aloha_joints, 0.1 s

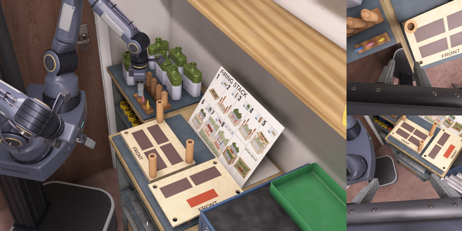R joints -9 -2 -33 81 13 100 -102, 349 -340 440, 10 54 -84, 98 -18 0, 110. L joints -25 18 -20 113 -17 53 29, 398 197 206, 1 -1 -100, 22 -98 1, 40. Torso joints 567. Base. Camera 789 -1114 1300, -14 73 -67, 98 20 1
[-0.431, 0.313, -0.343, 1.969, -0.300, 0.927, 0.508, 0.36, -0.160, -0.043, -0.581, 1.413, 0.222, 1.753, -1.786, 1.00, 0.567, 0.000, 0.000, 0.000]

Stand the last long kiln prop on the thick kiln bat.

[-0.360, 0.224, -0.396, 2.017, -0.335, 0.931, 0.449, 0.36, -0.160, -0.043, -0.581, 1.413, 0.221, 1.752, -1.785, 1.00, 0.567, 0.000, 0.000, 0.000]
